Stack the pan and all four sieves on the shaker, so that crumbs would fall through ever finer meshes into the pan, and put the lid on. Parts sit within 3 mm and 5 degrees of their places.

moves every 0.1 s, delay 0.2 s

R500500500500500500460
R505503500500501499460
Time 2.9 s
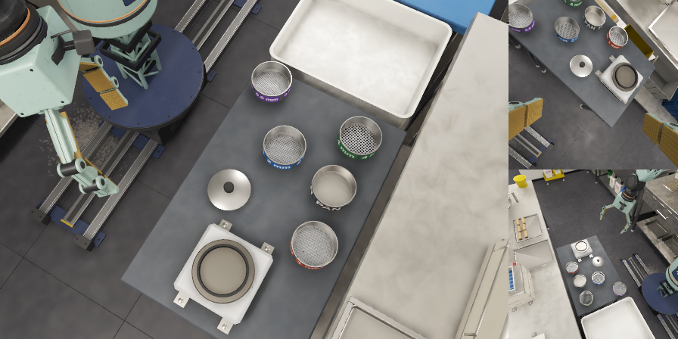C570 R440670327528594478508475403176e406501421

R513507500501501497460
R523512501502502494460
R532516502502504492472
R539520504503505490500
R545523504503505489500
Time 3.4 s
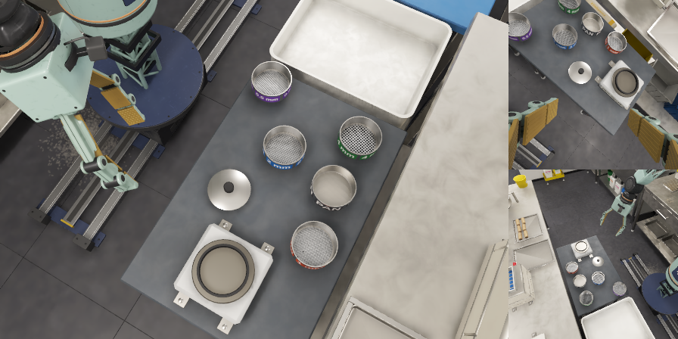C570 R447674327533592479504477403126e407503418

R547524504503505488500
R548524505503505488500
R548524505503506488500
R548524504503506489500
R548524504503506489500
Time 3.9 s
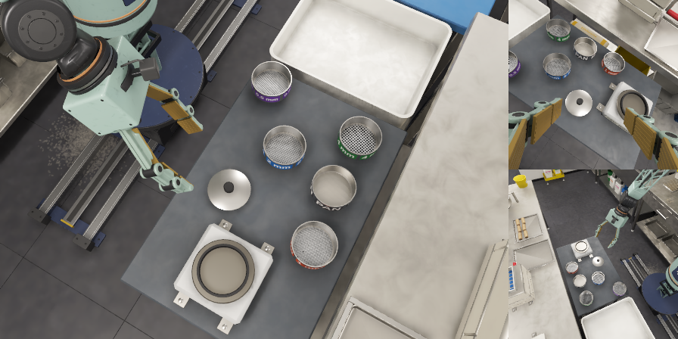C570 R471686329546587481491483402119e416511407

R548525504503506489500
R548525504502506488500
R548525505501507489500
R547524505501507489500
R548524505501507489500
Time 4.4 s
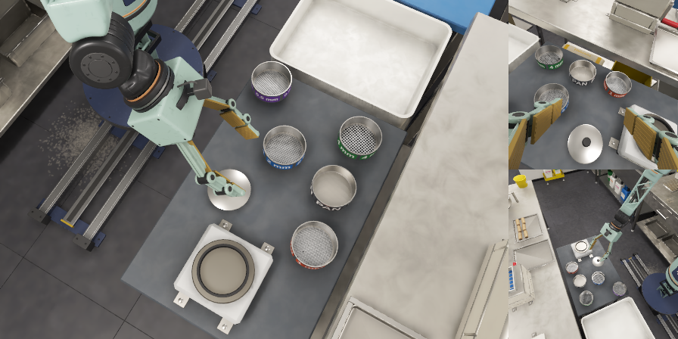C570 R496699331558579479477491403119e429523394

R548525504500507490500
R548525505500508490500
R544523505499508491500
R538520504499507492500
R530515503499505494500
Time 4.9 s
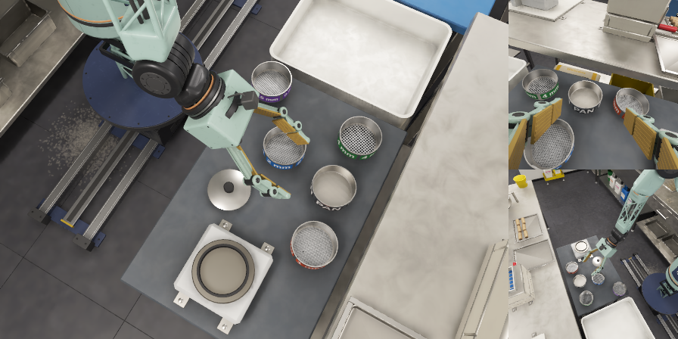C570 R519711333566570473465497406119e448538385

R522512502499504495500
R513507502499503496500
R506503501
hold
R500500500
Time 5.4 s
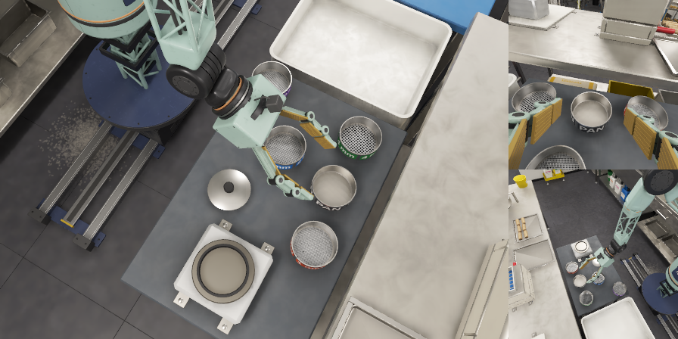C570 R533719335570563466456500410119e462549383

hold
R505506498
R514517494
R520525491
R522526490
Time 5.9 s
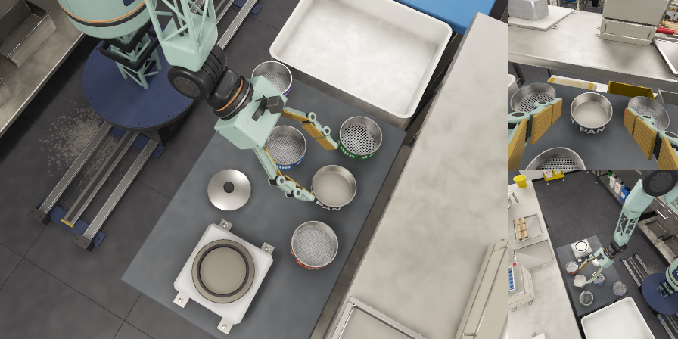C570 R535720334570563466456500410119e463550382

R519523491
R515519493
R508510496
R503504499
hold
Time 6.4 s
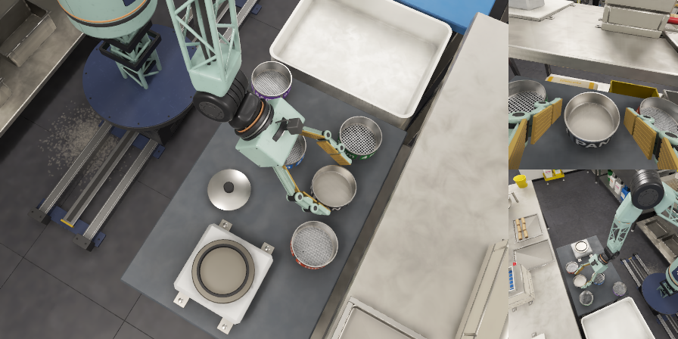C570 R544732330570563467457501410119e471563378

hold
R500500500500500500469
hold
hold
hold
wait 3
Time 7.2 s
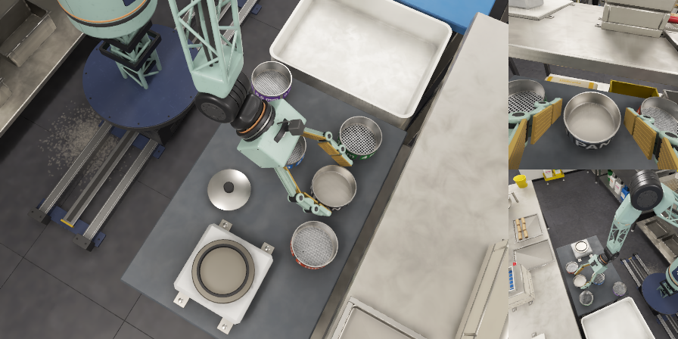C570 R545733329570563466456500410119e472564378

hold
hold
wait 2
R500494500
R500484500
R494474496500501500500
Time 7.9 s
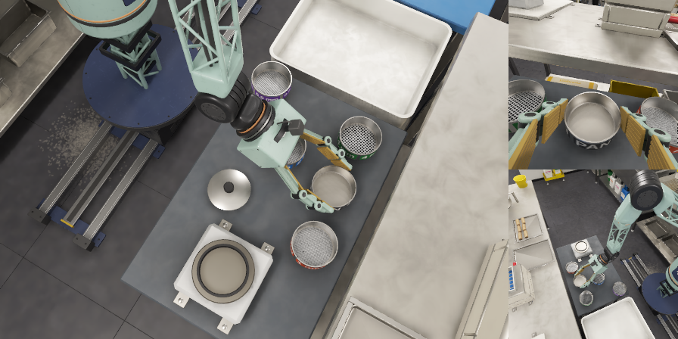C570 R545733329570563466456500410099e472564378

R485468489500502500500
R474468480500504500500
R465472472500505500500
R459479468500506500500
R457483466500507500500
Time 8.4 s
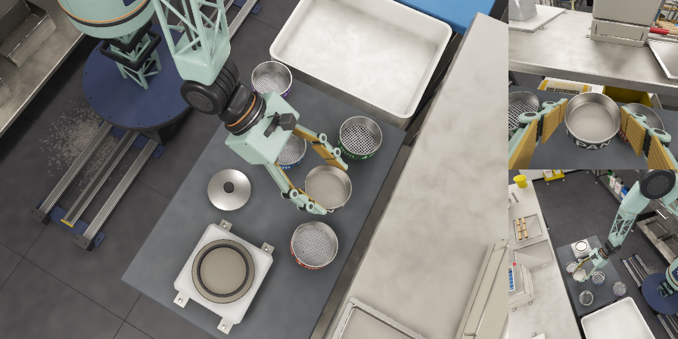C570 R537719324569563463452500412099e465553381

R456486466500508500500
R456488465499508500500
R455490465499508500500
R455492465499508501500
R455494465500508501500
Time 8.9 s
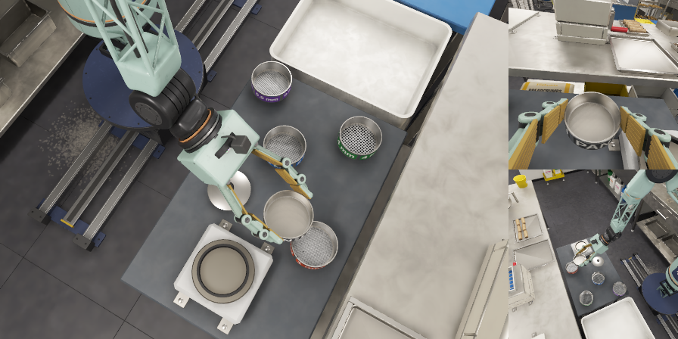C570 R514711306564562455442501418099e447546378

R455496465500508501500
R458499467499508500500
R464501471499507500500
R472503478499506501500
R479503484499505501500
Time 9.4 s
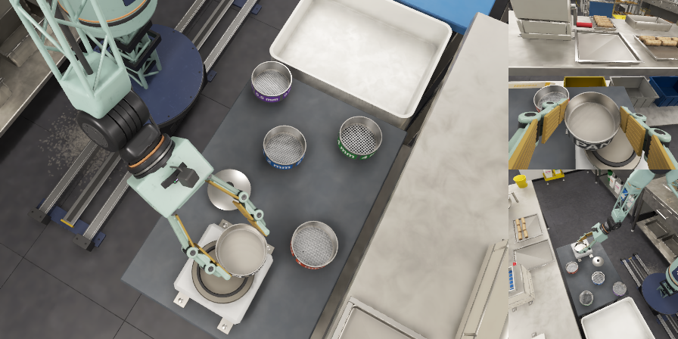C570 R491709288558563448433501426099e431545373

R488502491
R495501496
hold
R501499500
hold
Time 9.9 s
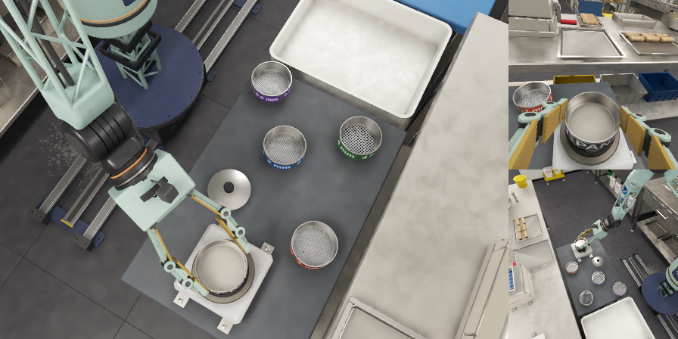C570 R483710282555562444429500430099e426547370

hold
R499505500
R499510499
R499512499500500499500
R500510500
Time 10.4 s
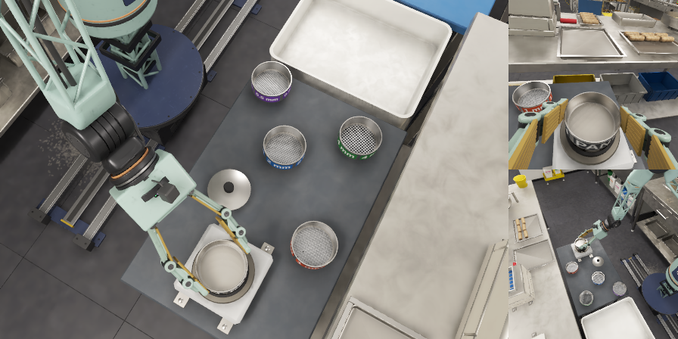C570 R483711282554563444429500430099e427547370

R500508501
R500507500
R500504500
hold
R500501500
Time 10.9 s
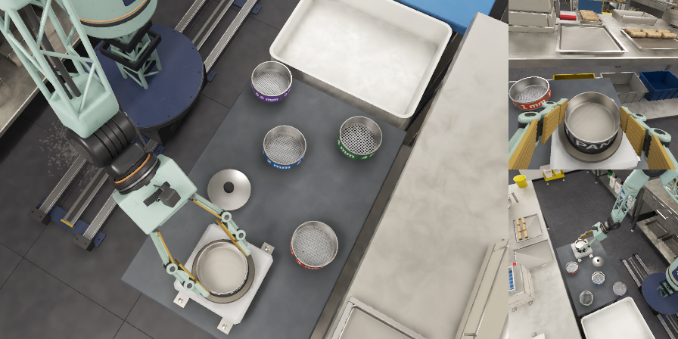C570 R483716282555562444429501430099e427551367

hold
R500501500501500501520
hold
hold
hold
hold
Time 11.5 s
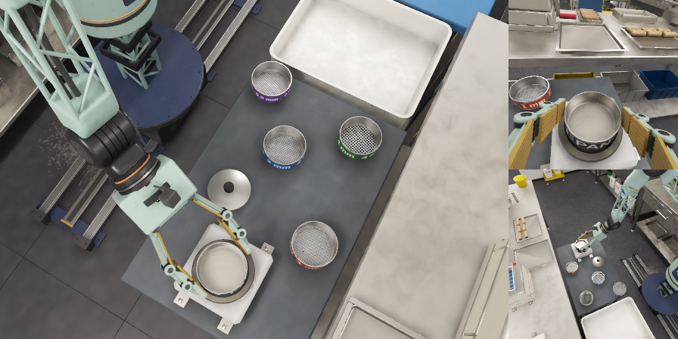C570 R483716282555563445429500430113e427551367

R500500500
R499499501
R495493505499500499500
R490486512
R486482523
R487483533500499500500
